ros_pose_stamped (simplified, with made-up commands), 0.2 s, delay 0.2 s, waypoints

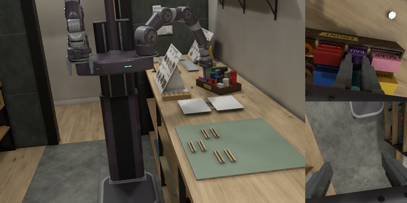R 305 -165 317, 0 0 -100, 0 100 0, 94. L -183 609 82, -4 10 -99, -95 -31 1, 19. Base. Camera 1899 26 705, -94 9 -34, 12 99 -7
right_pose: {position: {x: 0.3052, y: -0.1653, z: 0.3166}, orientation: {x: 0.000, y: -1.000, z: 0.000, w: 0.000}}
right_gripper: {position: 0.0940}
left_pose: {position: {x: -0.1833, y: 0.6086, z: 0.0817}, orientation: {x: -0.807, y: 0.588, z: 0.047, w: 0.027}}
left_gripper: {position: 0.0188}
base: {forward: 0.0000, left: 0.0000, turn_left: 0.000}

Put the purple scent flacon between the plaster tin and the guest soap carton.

right_pose: {position: {x: 0.3049, y: -0.1652, z: 0.3166}, orientation: {x: 0.000, y: -1.000, z: 0.000, w: 0.000}}
left_pose: {position: {x: -0.1832, y: 0.6083, z: 0.0782}, orientation: {x: -0.807, y: 0.588, z: 0.047, w: 0.028}}
left_gripper: {position: 0.0130}
base: {forward: -0.0003, left: 0.0000, turn_left: 0.000}
